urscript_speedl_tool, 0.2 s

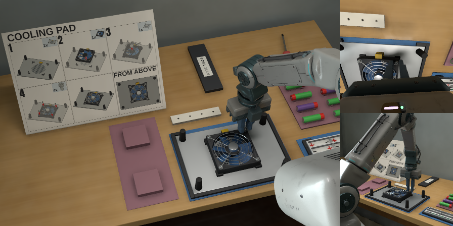R 203 1134 890, 0 100 1, 93 0 38, 15. Base. Camera 1181, -1 77 64, 100 1 0

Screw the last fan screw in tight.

speedl(in_tool([-0.003, 0.003, 0.001, 0.00, 0.00, 0.01]), a=5)
rq_move(255)
set_base([0.000, 0.000, 0.00])
